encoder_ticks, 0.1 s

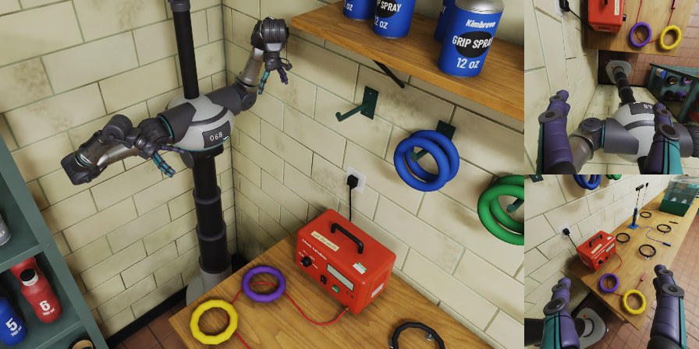R joints 149 96 82 128 -62 -74 91, 262 -238 585, 65 54 -53, 66 -75 3, 83, tips 0 -50 96, 8 49 97, -8 49 97. L joints 170 19 46 75 -22 -110 127, 243 131 672, 0 0 -100, 0 -100 0, 83, tips 0 50 96, 8 -49 97, -8 -49 97. Torso joints 638. Camera 1077 -638 1297, -57 50 -65, 66 75 0
3742,3141,2979,3500,1342,1211,3089,83,0,-50,96,8,49,97,-8,49,97,3982,2264,2568,2902,1800,797,3498,83,0,50,96,8,-49,97,-8,-49,97,638

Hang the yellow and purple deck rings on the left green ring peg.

3743,3132,2985,3491,1346,1207,3091,83,0,-50,96,8,49,97,-8,49,97,3980,2259,2570,2882,1800,781,3494,83,0,50,96,8,-49,97,-8,-49,97,613
